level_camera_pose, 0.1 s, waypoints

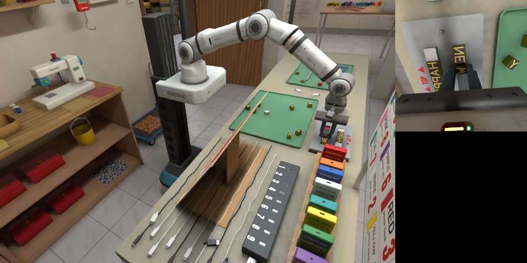R 484 601 730, 0 100 0, -85 0 53, 21. Base. Camera 642, -5 59 80, 100 9 0
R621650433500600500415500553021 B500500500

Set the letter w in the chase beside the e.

R621652432500600500415500553016
